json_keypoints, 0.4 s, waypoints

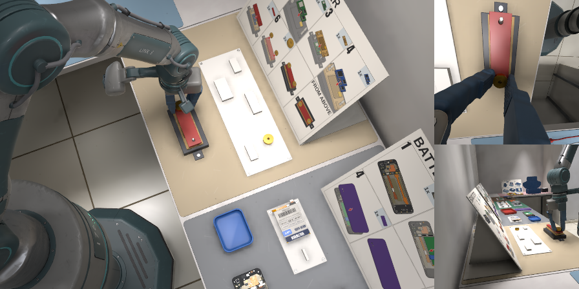R 482 172 54, -10 3 -99, -93 35 11, 24. Camera 380 -287 1033, 14 30 -94, 88 -47 -2
{"arm": {"points": [494.2, 168.1, 173.5, 502.7, 164.2, 51.8, 461.5, 179.8, 56.5]}}

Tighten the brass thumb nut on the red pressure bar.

{"arm": {"points": [495.0, 166.6, 174.0, 496.7, 159.6, 52.5, 487.5, 198.8, 56.9]}}
